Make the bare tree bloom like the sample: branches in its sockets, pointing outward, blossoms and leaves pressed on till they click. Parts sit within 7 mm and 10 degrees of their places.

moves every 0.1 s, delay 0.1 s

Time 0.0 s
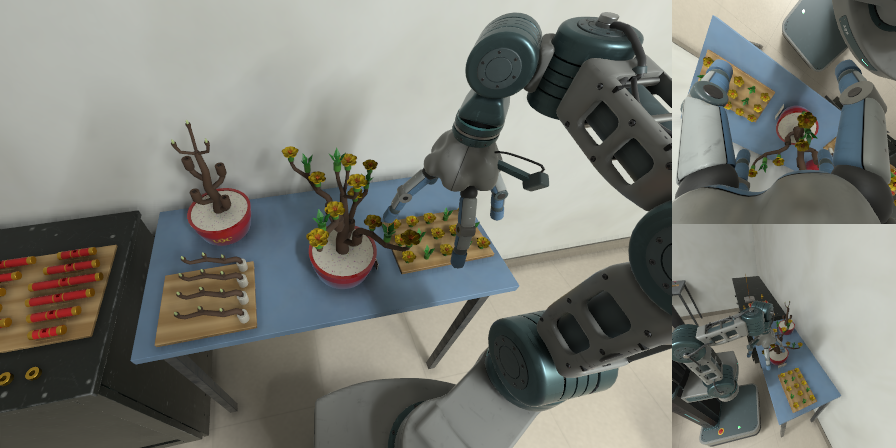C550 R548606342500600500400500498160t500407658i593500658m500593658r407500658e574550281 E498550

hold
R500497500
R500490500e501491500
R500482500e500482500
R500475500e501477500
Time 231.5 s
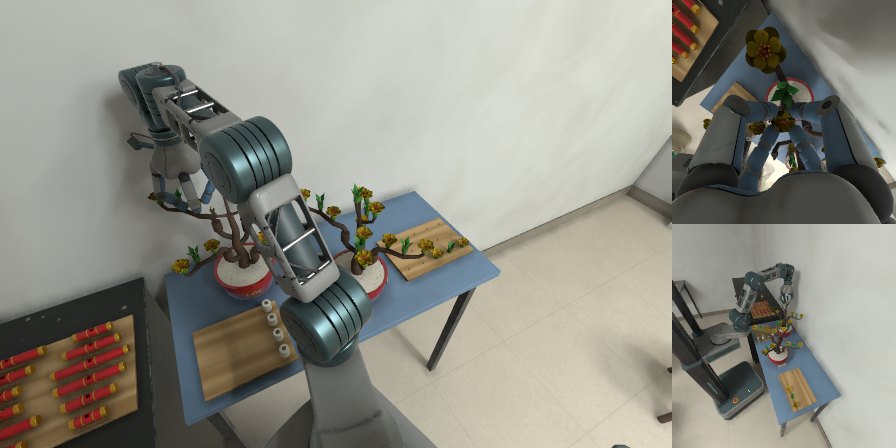C544 R420623395500600500589500546028t500476657i523500657m500523657r477500657e471564345 E455544

R500503500
R500505500
R500506500
R500507500
hold
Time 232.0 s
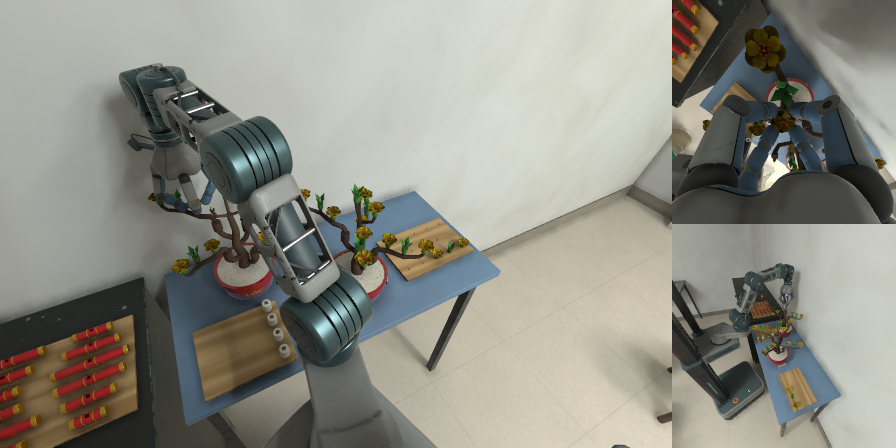C544 R420624395500600500589500546028t500476657i524500657m500523657r477500657e471563345 E455544

hold
R501501500i487499495m500490496r512499495
R501496500
R500496501
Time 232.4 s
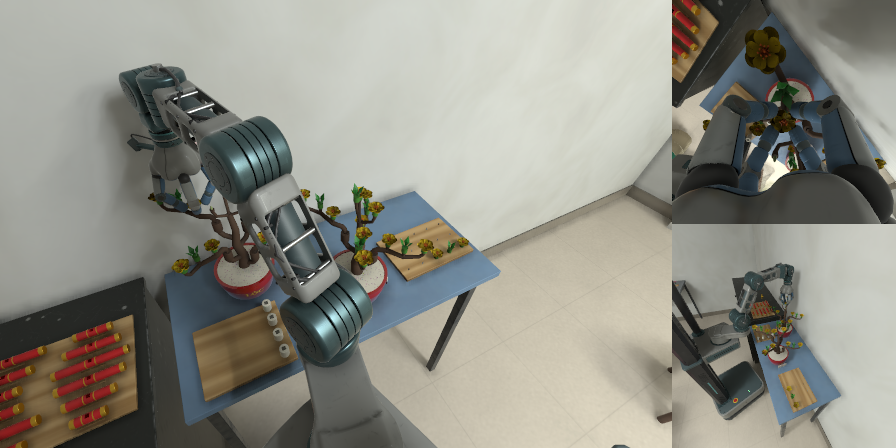C544 R420624395500600500589500546028t500476657i524500657m500523657r477500657e471563345 E455544

R500497500
hold
Ri487499494m500489495r512499494
hold
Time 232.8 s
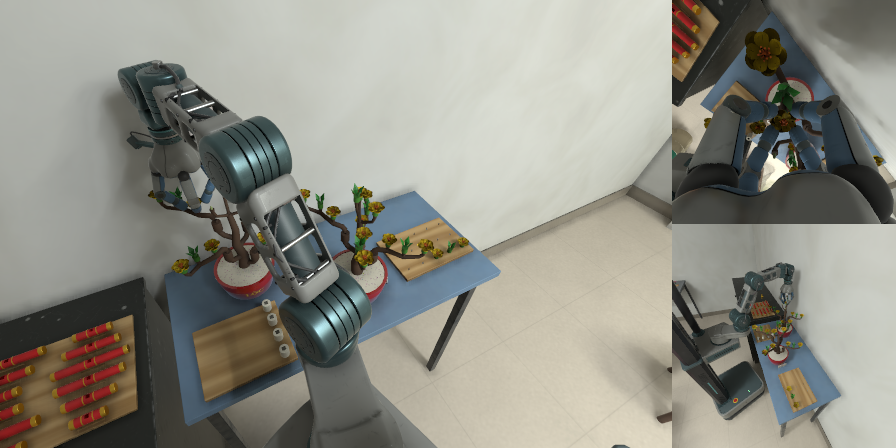C544 R420623395500600500589500546029t500476657i524500658m500524657r477500657e471563345 E455544

R500502500i487499494r512499494
R500503500t500506498i490499496m500492497r509499497
R500503500t500502499i497500499m500497499r503500499
Rt500499500i501500500m500501500r499500500
Rt500497500i503500500m500503500r497500500
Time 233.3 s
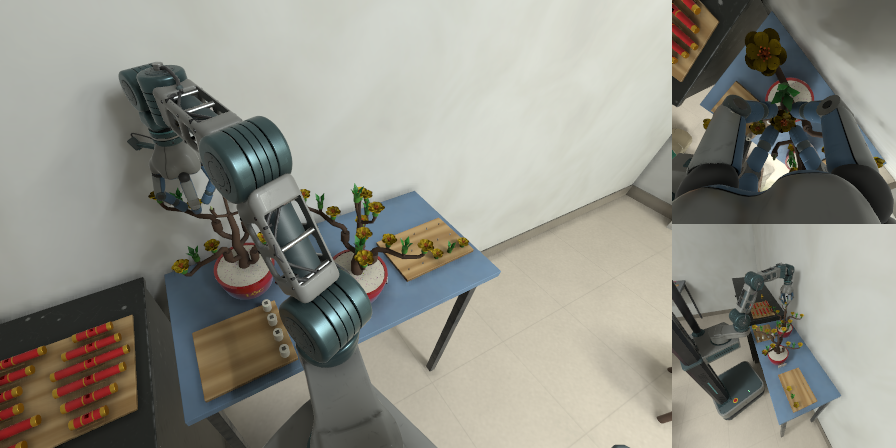C544 R420623395500600500589500546029t500475657i524500658m500524657r476500657e471563345 E455544

Rt500495500i505500500m500505500r495500500
hold
Rt500498500i503500500
hold
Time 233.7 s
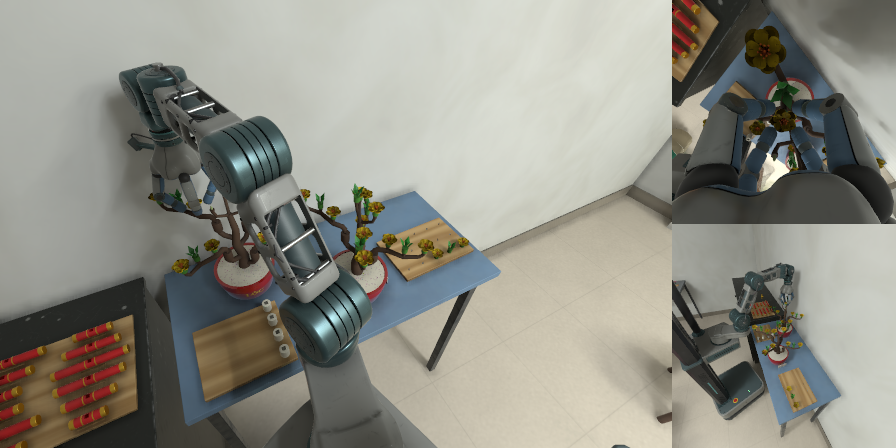C544 R420624395500600500589500546039t500471657i529500658m500528657r472500657e471563345 E455544

R500498500501500501500m500501500r499500500
R500488500503500503500
R502476500506500506500
R509468506509499509500
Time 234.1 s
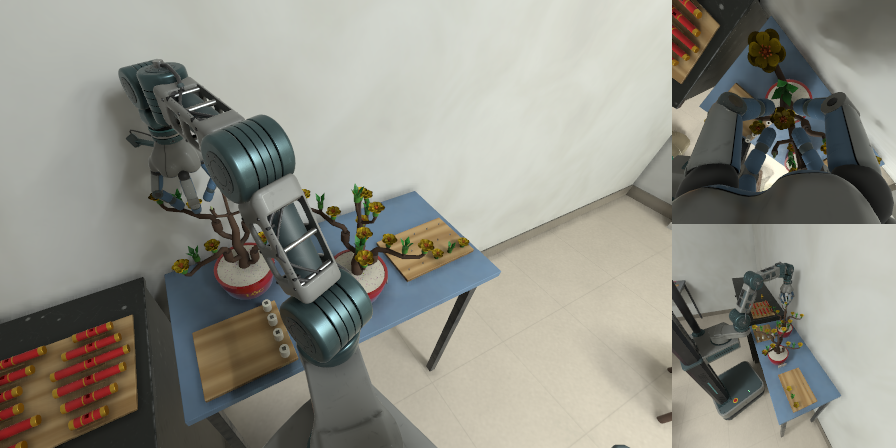C544 R420620395497600503589501546041t500470658i530500658m500530657r470500657e473562343 E455544

R518466513511498512500
R523471518513497512500
R525477519514497512500
R527480521513497509500
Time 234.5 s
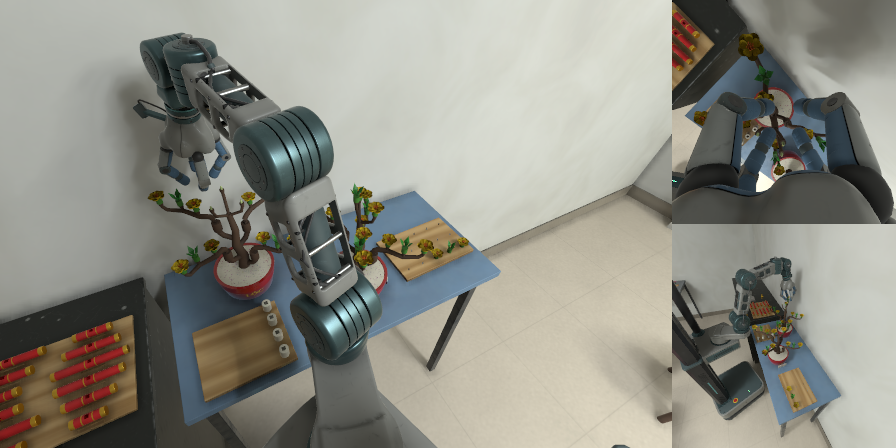C544 R427608401481596519586507550041t500470658i530500658m500530657r470500657e485557337 E455544

R533481525511497505500
R541486527508496501500
R547493525505495497500
R552500521503495496500
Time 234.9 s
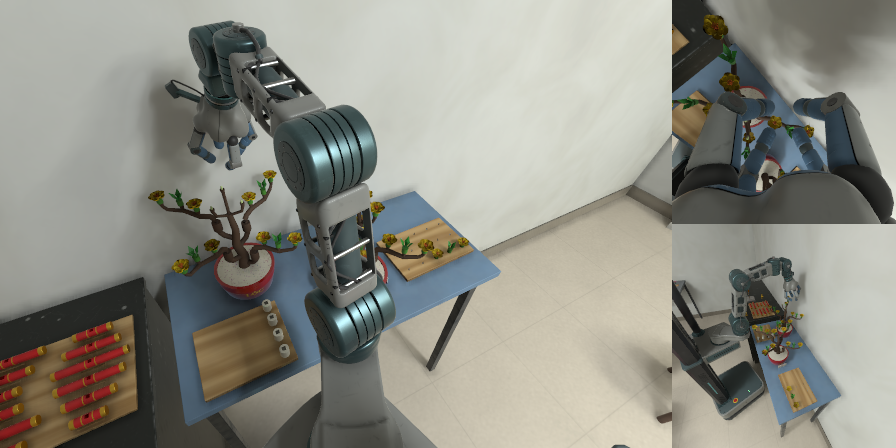C544 R442601411474591532583504555041t500470658i530500658m500530657r470500657e498554333 E455544

R554505517503495496500
R554510514503495495500
R554512512503495495500
R554515511503494495500
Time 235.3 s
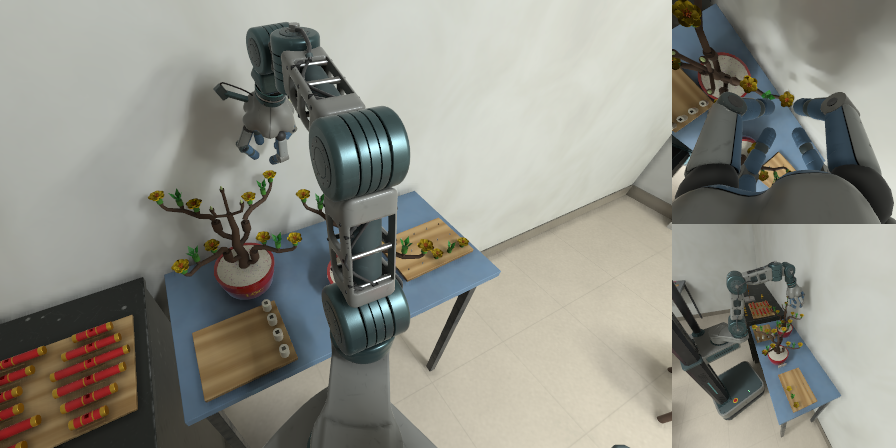C544 R464603418478591534579496562041t500470658i530500658m500530657r470500657e508553332 E455544

R555516509502494494500
R554517508498494493500
R552518508495494492500
R553519508494494491500
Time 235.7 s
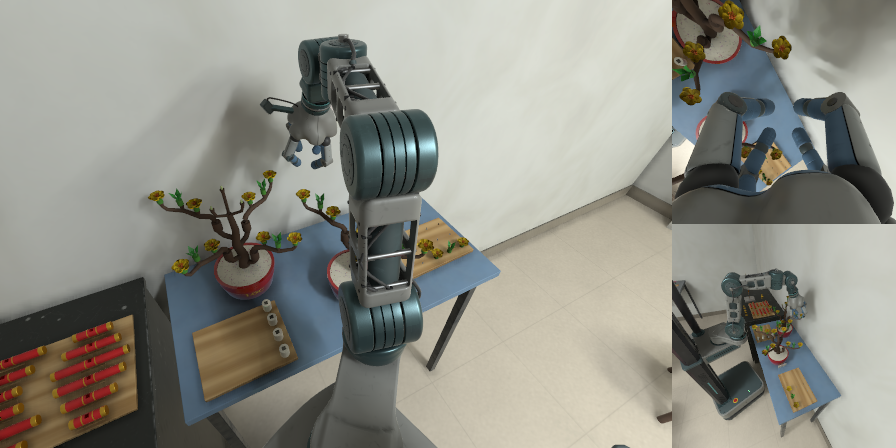C544 R488610422483593532572490569041t500470658i530500658m500530657r470500657e516553331 E455544

R553520507494494492500
R552520506494493493500
R552521506494493493500e518507516
R552522505495494494500e518508515
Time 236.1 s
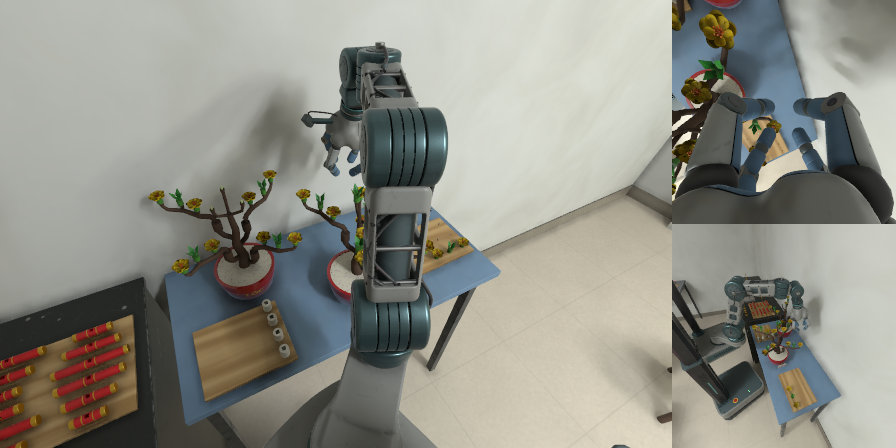C544 R510619424490597522563489577041t500470658i530500658m500530657r470500657e521555337 E455544

R552523503495494495500
R551524502495493495500
R550525502494493495500i499500499
R550527501494493496500
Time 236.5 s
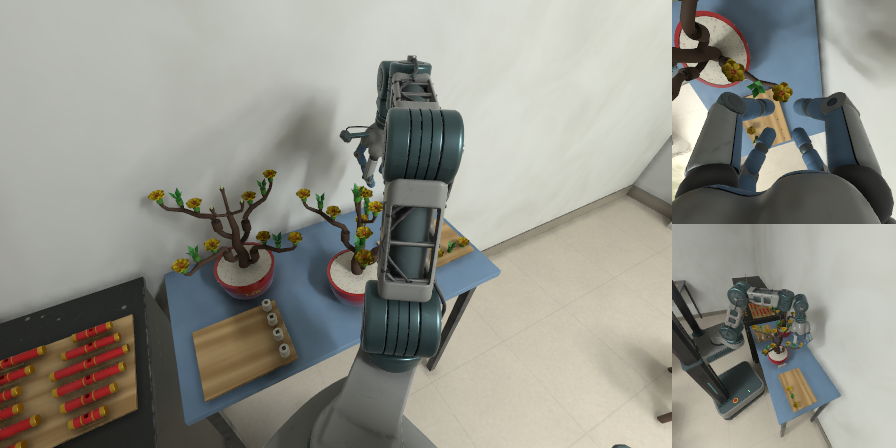C544 R532629425496599514554491583041t500470658i530500658m500530657r470500657e529558344 E455544

R548529500494493497500
R547531497494494498500
R545533495493494498500
R543536492495494498500
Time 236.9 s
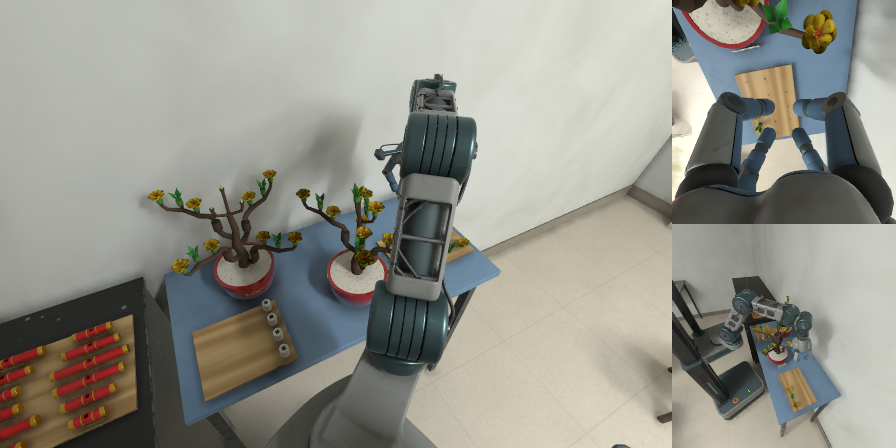C544 R553641424498600504546497589041t500470658i529500657m500530657r470500657e537564351 E455544

R539539489497494499500
R535542485499494499500
R531544483500494499500
R528545483501495499500
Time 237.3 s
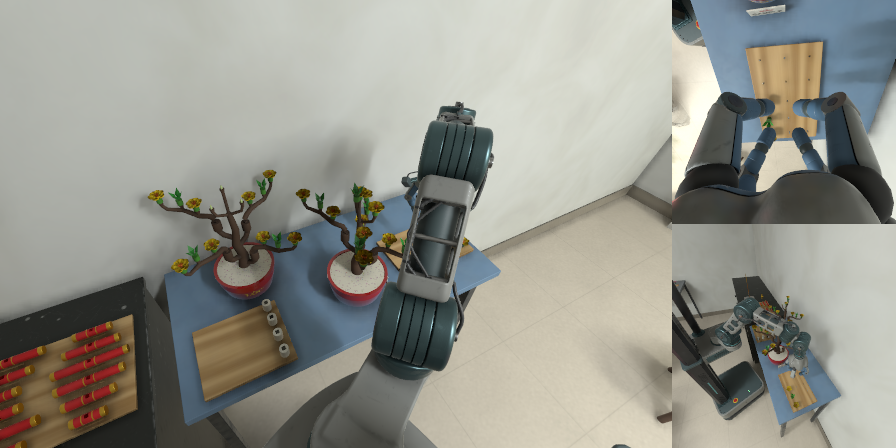C544 R569659419499600499537501593041t500470658i529500657m500530657r470500657e546569355 E455544

R526544484501495499500
R520540487e519513503
R513533492500498500500
R507519495
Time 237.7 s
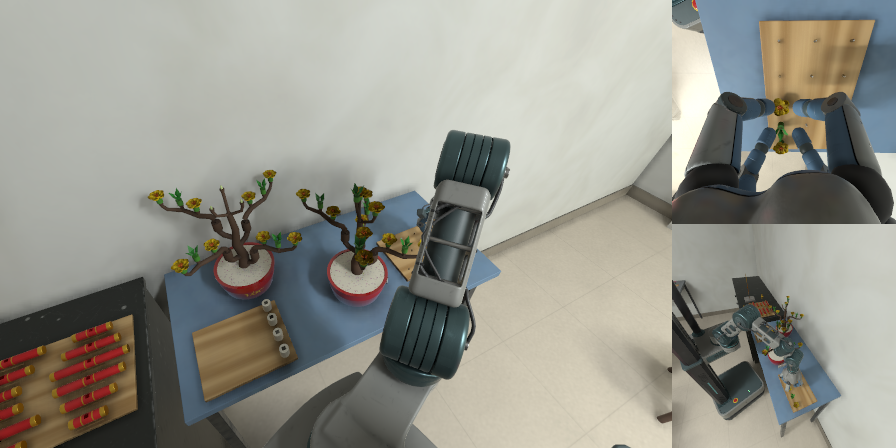C544 R579677413500600500532500595041t500470658i529500657m500530657r470500657e554574356 E455544

hold
R500500500
hold
R500501500
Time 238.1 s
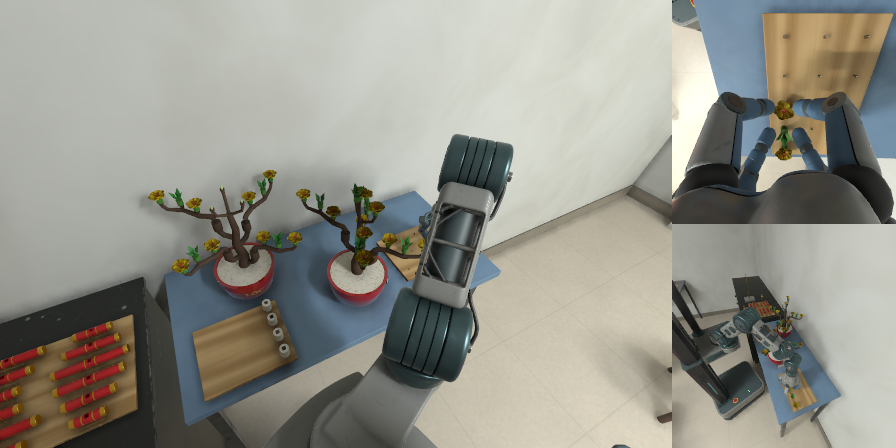C544 R580680412500600500531500595041t500470658i529500657m500530657r470500657e556576356 E455544

R500505501
R500511501
R501515501
R500516500
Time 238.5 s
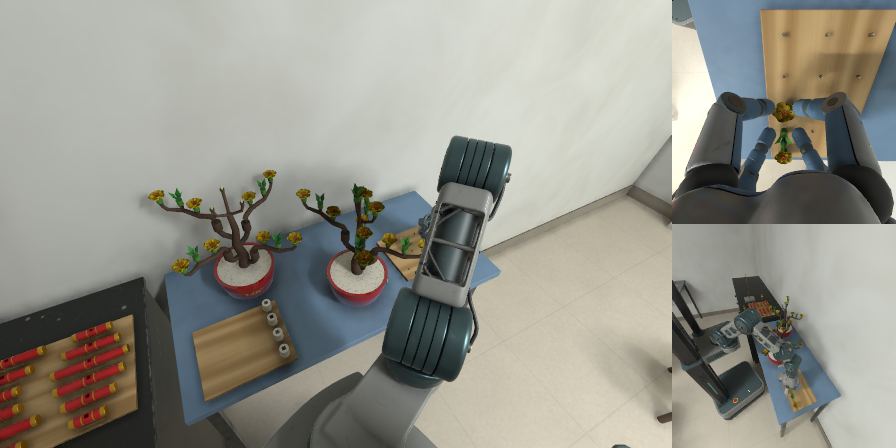C544 R580683412500600500531500595041t500470658i529500657m500530657r470500657e556577357 E455544

R500514500
R500511499
R500506500
hold
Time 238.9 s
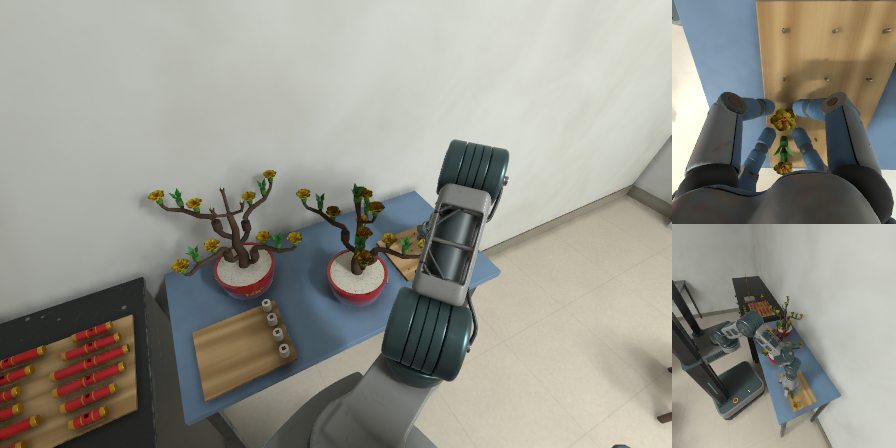C544 R580688412500600500531500595041t500470658i529500657m500530657r470500657e557580359 E455544

hold
Rt500505500i496500500m500495500r505500500
hold
Rt500505500m500495500r505500500
Rt500505500i496500500m500495500r505500500
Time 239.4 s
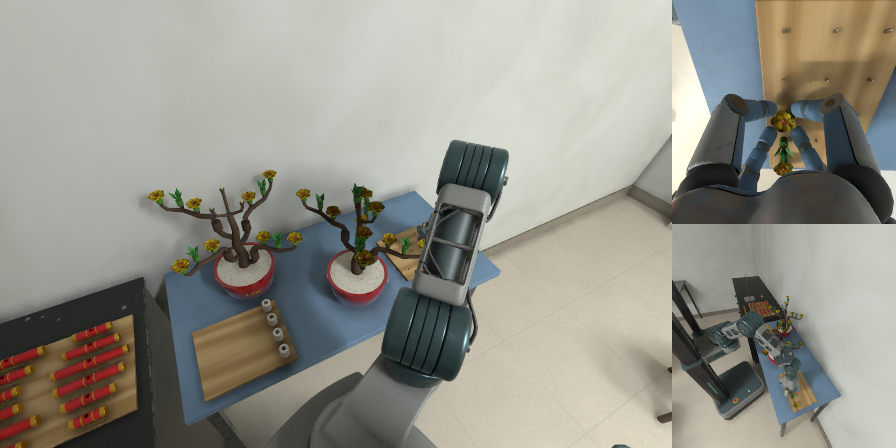C544 R580689412500600500531500595032t500475658i526500657m500526658r474500658e557580359 E455544

Rt500501500i496500500m500499500r501500500
Rt500502499i497500499m500496498r504500498
Rt500505497i493500497m500491496r508500496
Rt500508496i491500495m500489495r511500495
R500499500t500507497i491500496
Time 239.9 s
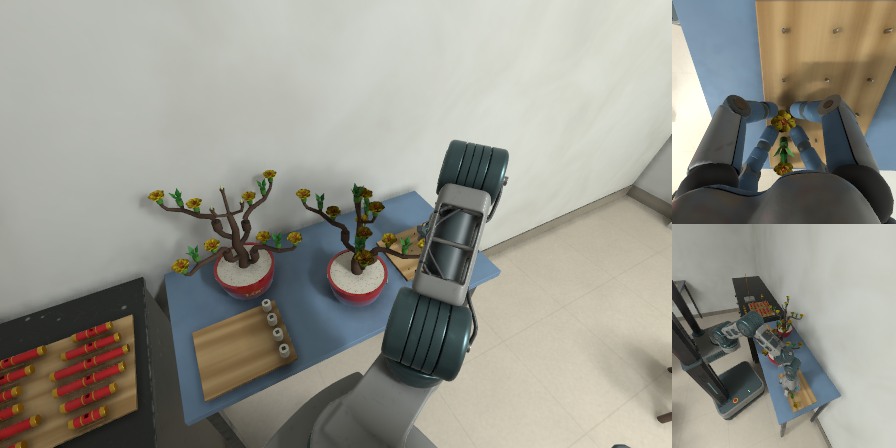C544 R580689412500600500531500595029t500476657i524500657m500524657r476500657e557580359 E455544

R500493500
R499485500
R495474502500499499500
R490467505
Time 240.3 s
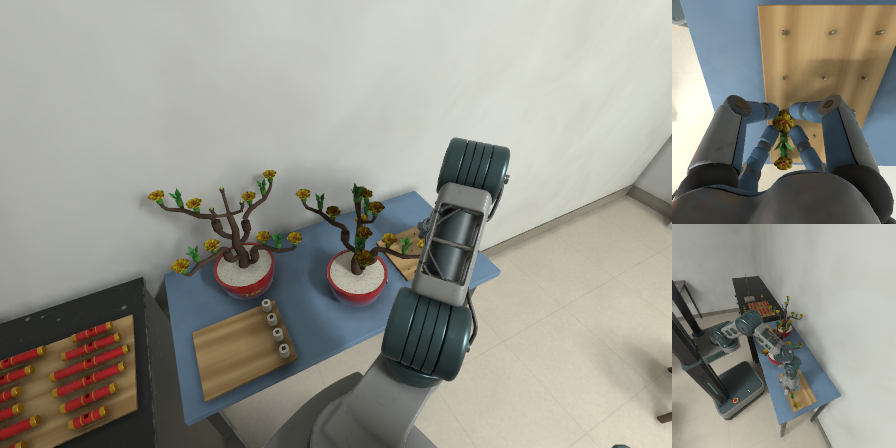C544 R580684412500600500531500595027t500478657i523500656m500523657r477500657e557578358 E455544

R482459509500498500500i491500496m500490496r510500496
R477455512500497500500t500506498
R473453514500497500500
R470454515499497500500i491500496
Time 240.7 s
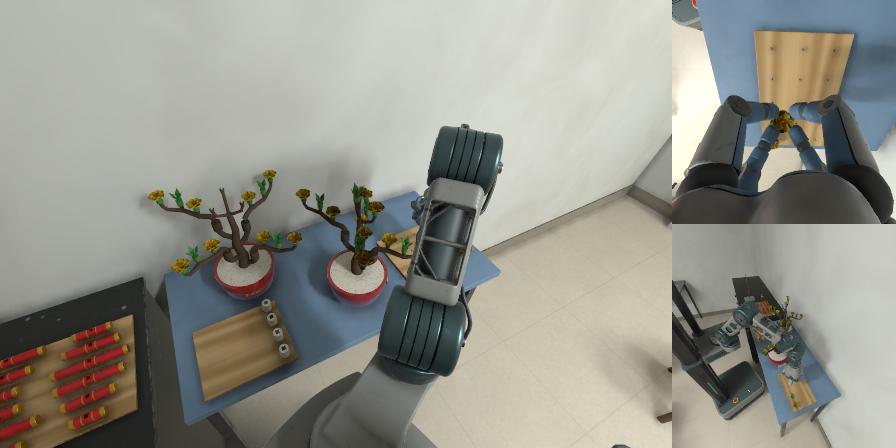C544 R572667417501600501528499596026t500478657i523500656m500523656r478500656e550571355 E455544

R469455515499497500500
R467457513500496501500
R463459511503496500500
R460461509505496500500e482487488
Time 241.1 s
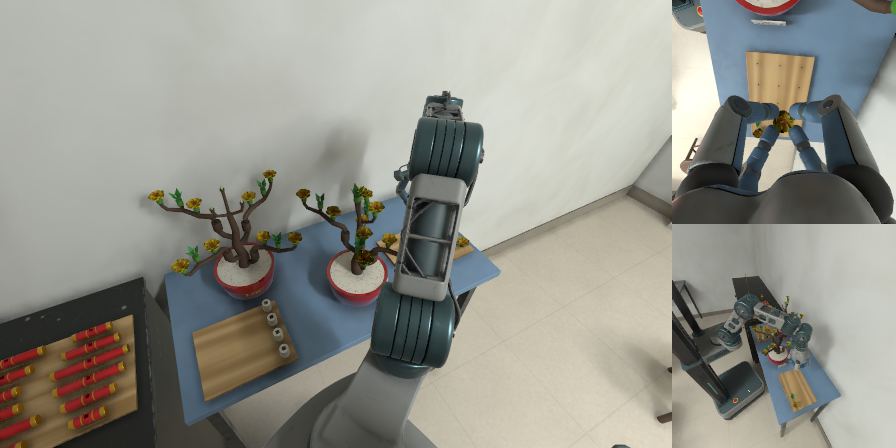C544 R559648422500600501523499597026t500478657i523500656m500523656r478500656e542567354 E455544

R456464506506496500500e483487484
R456467504508496500500
R453469503508496501500
R451470503508496501500
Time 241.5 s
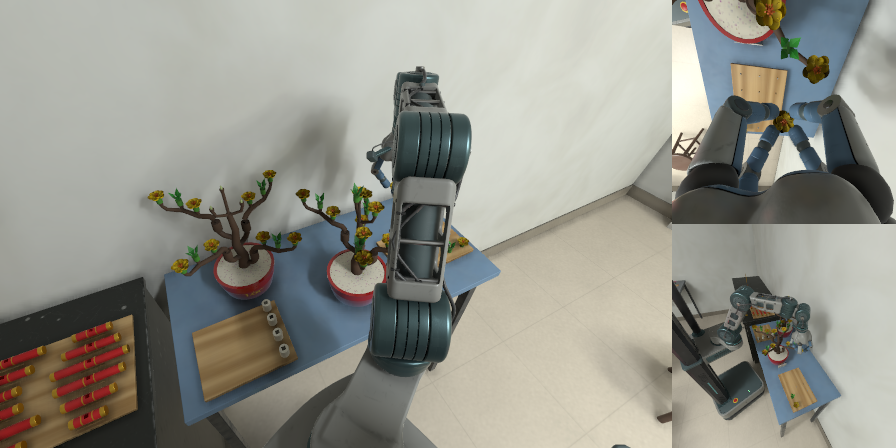C544 R540633425501599511517489598026t500478657i523500656m500523656r478500656e533561348 E455544

R451473502508495502500
R451474500508495502500
R450475499508496503500
R448477498509496504500
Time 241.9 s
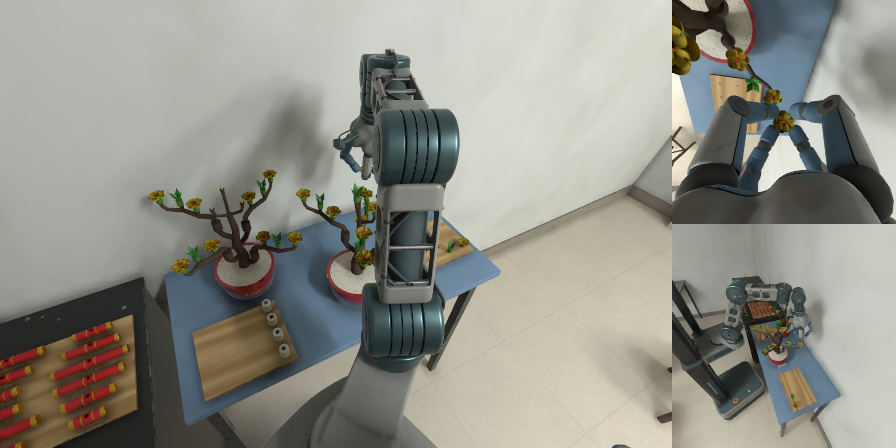C544 R519621426497597523511477597026t500478657i523500656m500523656r478500656e526557340 E455544

R448479497510495504500
R449479496509495504500
R448479494507495505500
R448481492505495505500
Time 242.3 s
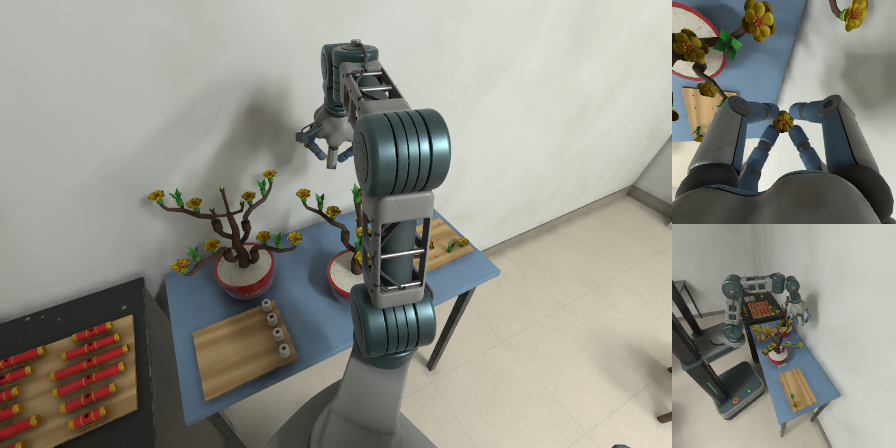C544 R497612426490593535507465594025t500478657i523500656m500523656r478500656e520554333 E455544

R448482489502495504500
R448484487500495503500
R448486484499495503500
R450489479498496503500e488500499
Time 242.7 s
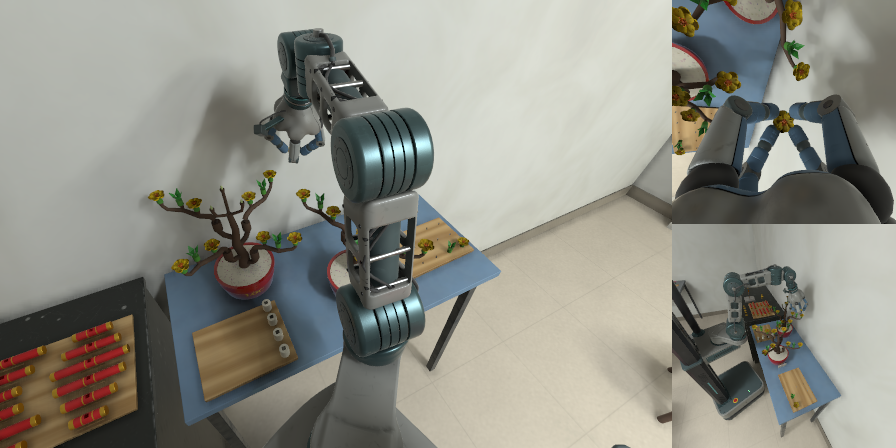C544 R475605421483591537502463593025t500478657i523500656m500523656r478500656e514553331 E455544

R452492473498496503500e491500496
R454495470498495503500
R458499466496495502500
R462503465494496500500
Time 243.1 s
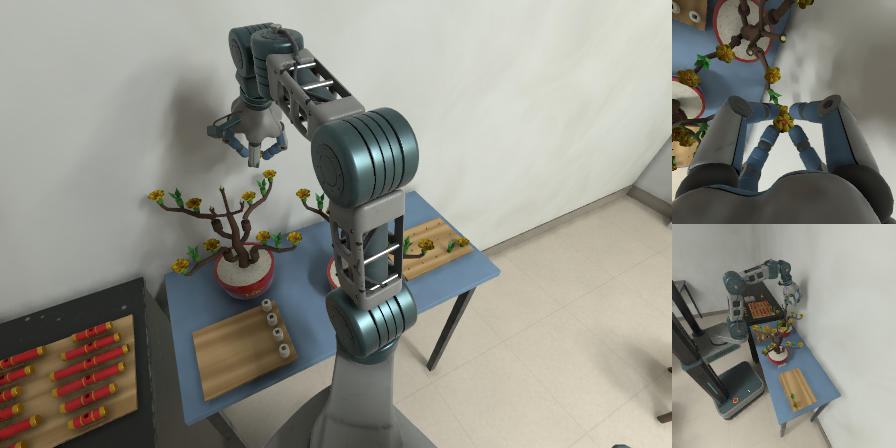C544 R454601409477592533497466594025t500478657i523500656m500523656r478500656e509553329 E455544

R468504468490497495500
R472505473486497490500
R474506476485498488500
R475508478486498487500e463512524
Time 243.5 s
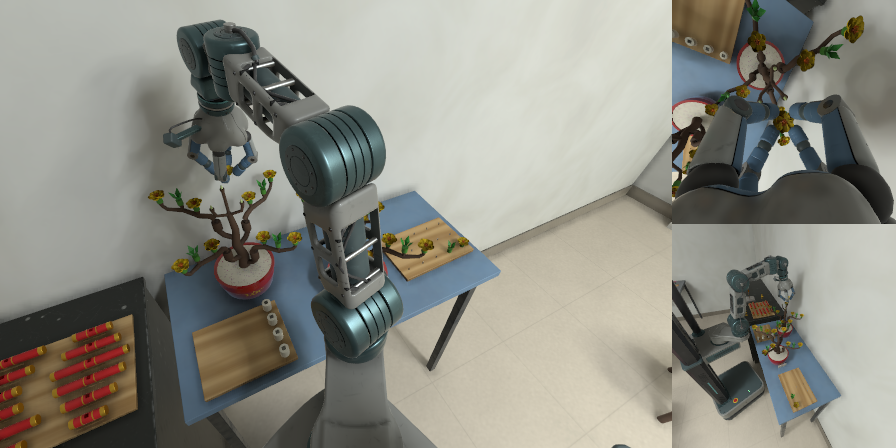C544 R441603396484597517491482598025t500478657i523500656m500523656r478500656e501554331 E455544

R478512479488499488500e466512520
R481516482490499490500e470511513
R489512489494499494500
hold
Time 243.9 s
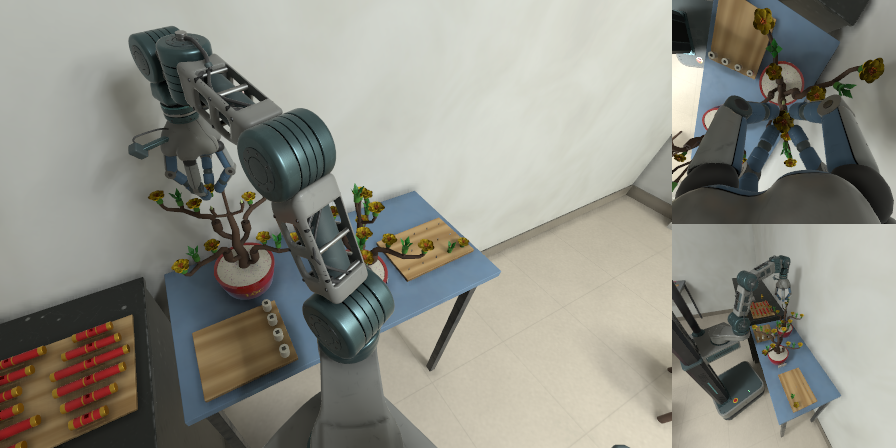C544 R433609387500600501488499599025t500478657i523500656m500523656r478500656e486558339 E455544

hold
hold
R499505499
R500509499
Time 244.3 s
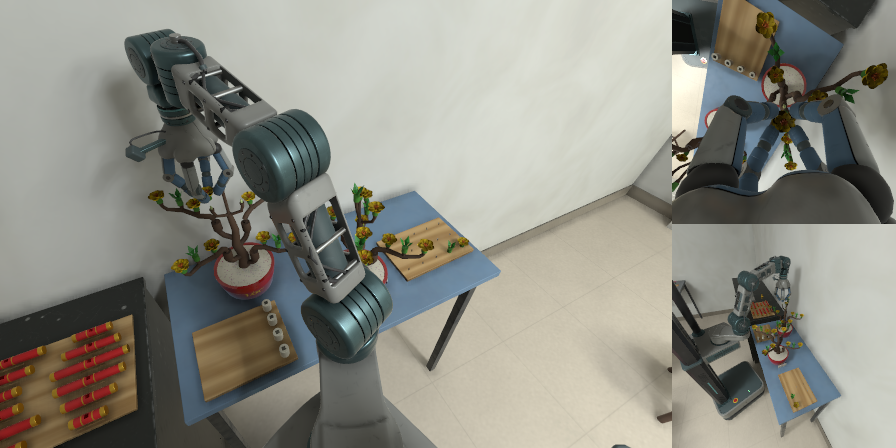C544 R433609387500600500487500599028t500477657i524500656m500524657r477500657e485559340 E455544

R501511499
R500511500
R499510500
R500509500
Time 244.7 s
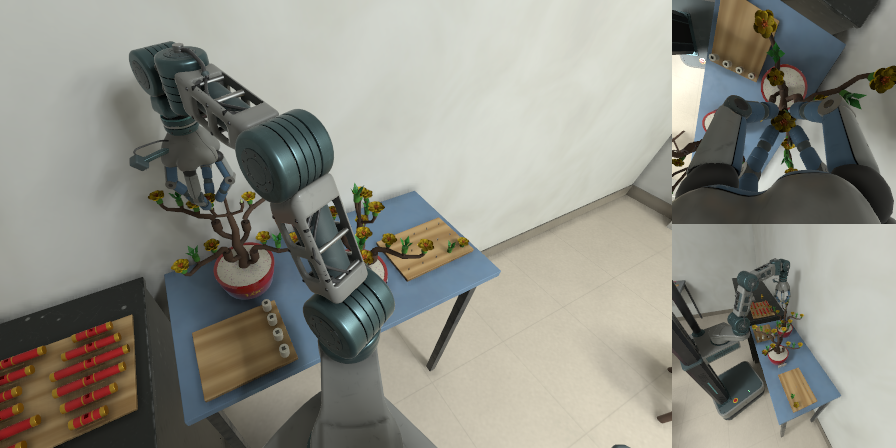C544 R432614387500600500487500599028t500477657i524500656m500524657r476500657e486559339 E455544

hold
hold
hold
R500503500
R500505500
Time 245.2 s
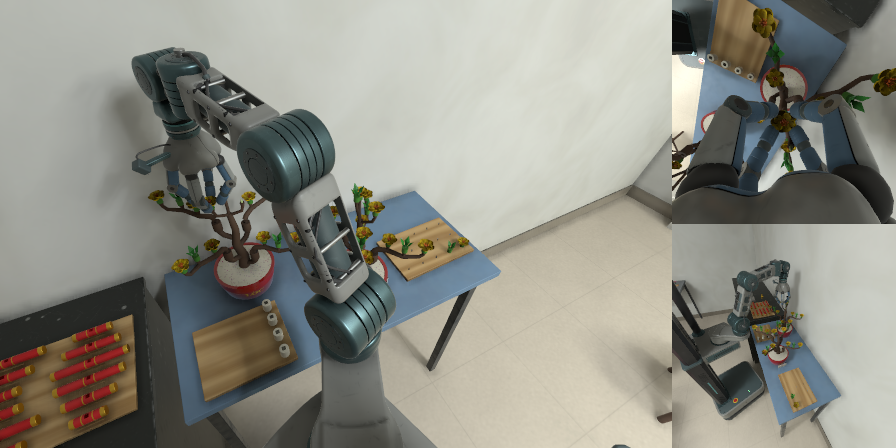C544 R432615387500600500487500599029t500477657i524500657m500524657r476500657e486559339 E455544

R500506500
R500508500
Re503502502
R500506500
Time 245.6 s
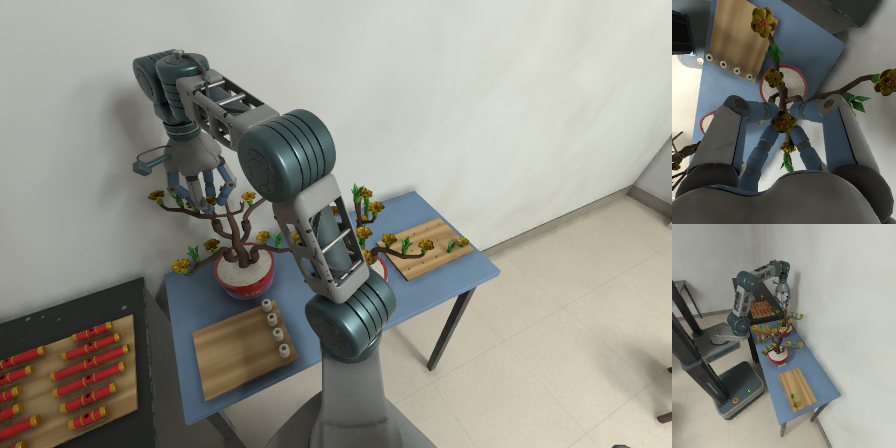C544 R432616387500600500487499599028t500477657i524500656m500524657r477500657e486559339 E455544

R500502500
R500498500
hold
hold
